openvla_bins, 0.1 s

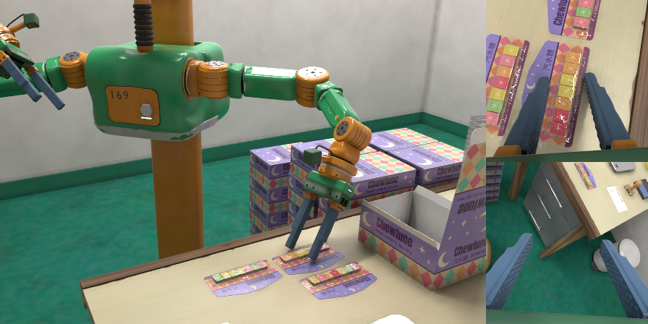R -393 -126 997, 66 73 -14, -14 -7 -99, 80. L 109 156 907, -42 91 -8, -70 -27 66, 41. Camera 495, 0 -93 -37

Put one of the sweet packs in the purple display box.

128 128 128 128 128 128 255 128 129 129 128 128 128 131
